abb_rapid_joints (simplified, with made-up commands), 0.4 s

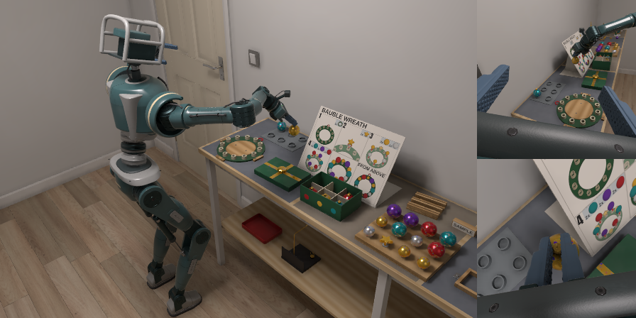R joints 108 60 -114 105 -128 70 84, 574 -373 1027, 61 -34 -72, -49 -87 0, 12. L joints 15 45 44 132 -62 80 -30, 323 264 1253, 51 -86 -7, -83 -46 -32, 110. Torso joints 407. Base. Camera -605 -1640 1915, 48 70 -53, 80 -59 -6
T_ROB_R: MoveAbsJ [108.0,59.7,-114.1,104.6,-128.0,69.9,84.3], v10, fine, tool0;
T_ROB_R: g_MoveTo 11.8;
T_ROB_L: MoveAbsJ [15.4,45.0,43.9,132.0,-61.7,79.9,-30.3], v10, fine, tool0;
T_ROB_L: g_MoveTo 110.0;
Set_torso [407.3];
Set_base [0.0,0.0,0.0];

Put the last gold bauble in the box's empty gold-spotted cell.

T_ROB_R: MoveAbsJ [109.3,67.6,-115.1,101.0,-128.8,75.4,86.7], v300, fine, tool0;
T_ROB_R: g_MoveTo 9.1;
T_ROB_L: MoveAbsJ [15.5,45.0,43.9,131.9,-61.7,79.9,-30.2], v10, fine, tool0;
Set_base [0.1,0.2,0.0];
